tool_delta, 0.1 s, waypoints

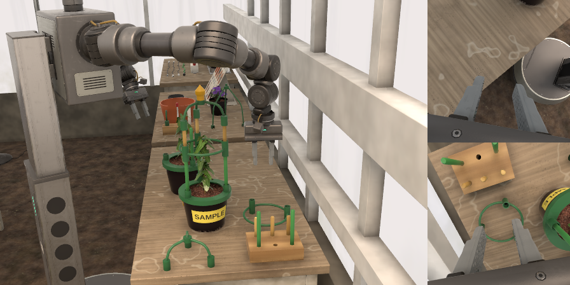R 131 536 1322, 0 100 0, -100 0 4, 36. L -345 584 2029, 34 87 -37, -73 0 -68, 40. Base. Camera 805, -1 34 94, 100 4 0

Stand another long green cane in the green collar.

R569513531501500500500 L499500499500500500500 B500500500
